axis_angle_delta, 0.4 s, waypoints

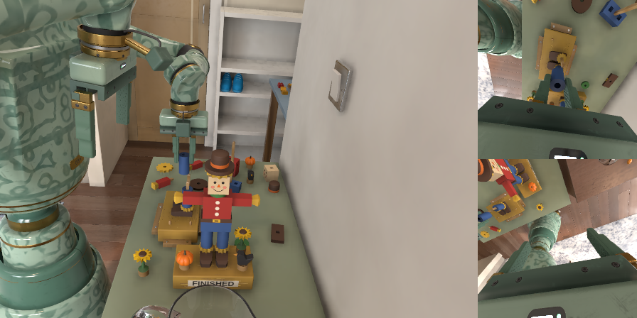R 361 -243 394, -9 0 -100, 0 -100 0, 110. L 407 52 198, 0 -1 -100, 99 17 0, 26. Base. Camera 604 -717 635, -7 88 -48, 99 12 8

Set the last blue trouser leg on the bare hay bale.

right position: 0.1 0.1 0.0; rotation: -0.04 -1.00 0.02 0.4
left position: 0.8 1.6 -1.0; rotation: 0.22 0.03 0.97 0.7; gripper: 2.0
base: 0.0 0.0 0.0
